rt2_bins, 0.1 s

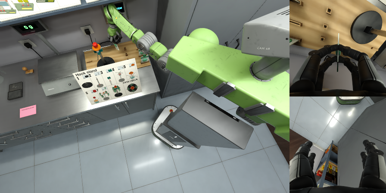R 579 -210 142, 0 0 -100, 0 100 0, 126, tips 18 -74 147, 18 74 147, -18 74 147, -18 -74 147. L 141 806 165, -9 9 -99, -93 34 11, 0, tips 18 6 143, 18 -5 143, -18 -5 146, -18 7 146. Base. Camera -322 165 1032, 24 20 -95, 58 -81 -2

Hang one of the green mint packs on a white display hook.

0 128 128 128 128 128 128 0 128 128 128 128 128 128 128 128 128 128 128 128 124 134 130 137 131 149 255 128 132 129 128 123 130 128 123 130 128 133 130 128 128 128
